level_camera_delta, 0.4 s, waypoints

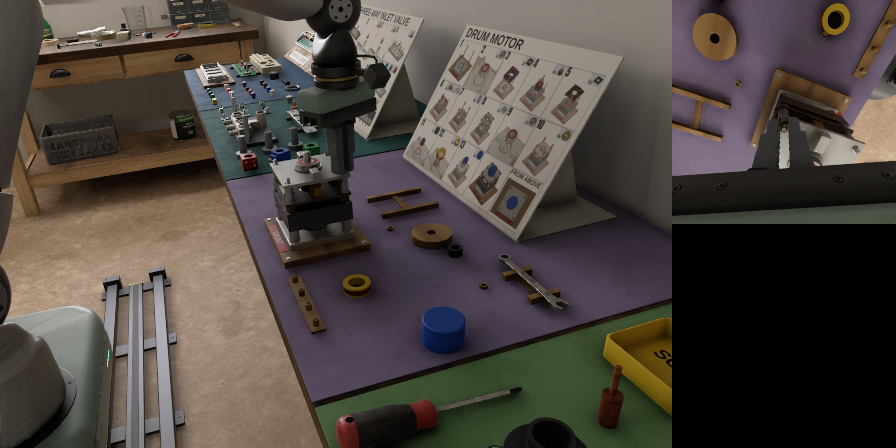R -11 305 783, 0 100 0, -73 0 -69, 9. Camera 442, -3 46 89, 100 7 0

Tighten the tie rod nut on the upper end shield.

R500500500500549500491
